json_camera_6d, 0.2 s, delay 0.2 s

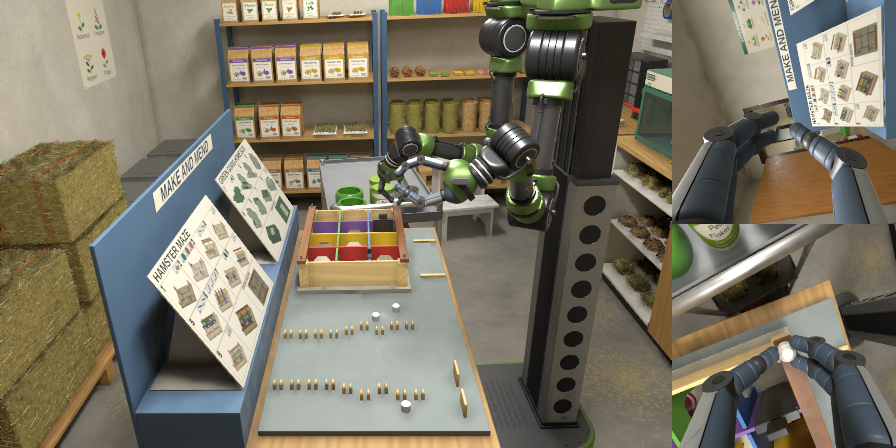R 205 -86 1913, 19 80 57, 94 2 -34, 10, tips 0 -13 144, 12 14 146, -12 14 146. L 137 -90 1149, -99 -2 16, -1 100 8, 12, tips 0 15 145, 12 -14 147, -12 -14 147. Base. Camera 1710, -4 -91 -40
{"right": {"position": [0.205, -0.086, 1.913], "rotation": [0.279, -0.603, 0.747, 0.941, 0.016, -0.338], "gripper": 0.010, "thumb": [0.000, -0.013, 0.144], "index": [0.012, 0.014, 0.146], "middle": [-0.012, 0.014, 0.146]}, "left": {"position": [0.137, -0.090, 1.149], "rotation": [0.165, -0.081, 0.983, -0.011, 0.996, 0.083], "gripper": 0.012, "thumb": [0.000, 0.015, 0.145], "index": [0.012, -0.014, 0.147], "middle": [-0.012, -0.014, 0.147]}, "base": [0.000, 0.000, 0.000]}

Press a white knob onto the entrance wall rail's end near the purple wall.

{"right": {"position": [0.207, -0.079, 1.916], "rotation": [0.279, -0.603, 0.747, 0.941, 0.016, -0.338], "gripper": 0.000, "thumb": [0.000, 0.018, 0.124], "index": [0.012, -0.015, 0.131], "middle": [-0.012, -0.014, 0.132]}, "left": {"position": [0.137, -0.090, 1.149], "rotation": [0.165, -0.082, 0.983, -0.011, 0.996, 0.085], "gripper": 0.012, "thumb": [0.000, 0.014, 0.145], "index": [0.012, -0.014, 0.147], "middle": [-0.012, -0.015, 0.146]}, "base": [0.000, 0.000, 0.000]}
